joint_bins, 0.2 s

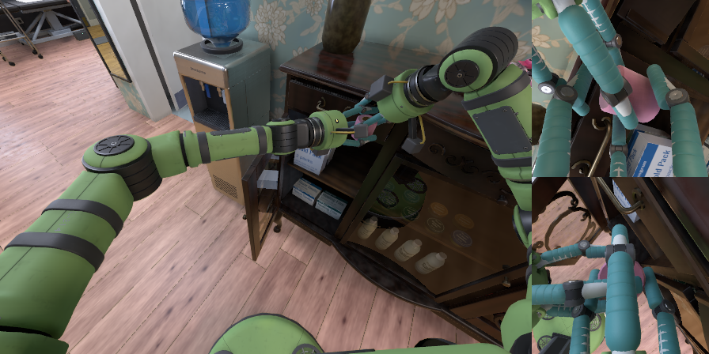R joints 60 55 -30 112 67 -93 -6, 552 -270 1011, 59 18 -79, 62 -72 30, 54. L joints 84 3 -93 79 23 -4 -148, 539 -274 1006, 31 -94 -12, -84 -21 -50, 59. Torso joints 637. Camera 128 -5 1303, 65 -4 -76, -6 -100 0

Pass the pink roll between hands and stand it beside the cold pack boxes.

128 128 128 128 128 128 128 125 128 128 128 128 128 128 128 172 128
